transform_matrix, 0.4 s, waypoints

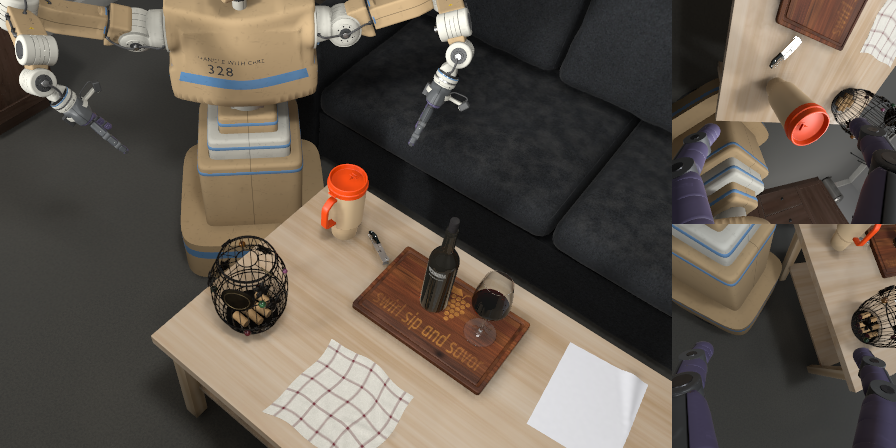R 343 -333 343, -4 58 -82, 88 41 24, 126, tips 0 -74 146, 0 74 147. L 366 449 340, 25 -40 -88, 86 -33 39, 122, tips 0 70 146, 0 -69 147. Camera 1699 46 1604, -63 10 -77, 10 99 4
right matrix: -0.475 0.879 -0.042 0.343 0.707 0.409 0.576 -0.333 0.524 0.244 -0.816 0.343; gripper: 0.126; thumb: 0.000 -0.074 0.146; index: 0.000 0.074 0.147
left matrix: 0.446 0.860 0.248 0.366 0.855 -0.328 -0.401 0.449 -0.263 0.391 -0.882 0.340; gripper: 0.122; thumb: 0.000 0.070 0.146; index: 0.000 -0.069 0.147

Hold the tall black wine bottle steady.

right matrix: -0.081 0.988 0.129 0.355 0.687 -0.039 0.726 -0.329 0.722 0.147 -0.676 0.309
left matrix: 0.019 0.895 0.446 0.413 0.892 0.186 -0.411 0.497 -0.451 0.406 -0.795 0.308; thumb: 0.000 0.069 0.146
